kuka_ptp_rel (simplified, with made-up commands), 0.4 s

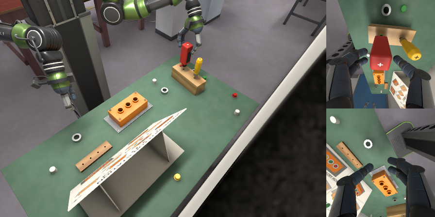R joints -29 -45 139 -33 -71 -121, 235 -202 1027, 0 0 -100, -90 43 0, 32, tips 0 -25 146, 12 24 147, -12 24 146. L joints 44 -14 127 36 -90 140, 345 364 1060, -1 -17 -99, 99 -12 1, 58, tips 0 38 145, 12 -37 147, -12 -37 146. Torso joints 816. Base. Camera 778 -320 1604, -38 48 -79, 73 68 6

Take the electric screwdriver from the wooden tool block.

R: PTP_REL {A1 0.06, A2 -0.01, A3 -0.01, A4 0.02, A5 0.05, A6 -0.03}
R: GRIP(32.2)
L: PTP_REL {A1 -0.11, A2 -0.85, A3 -4.35, A4 0.24, A5 4.26, A6 -3.00}
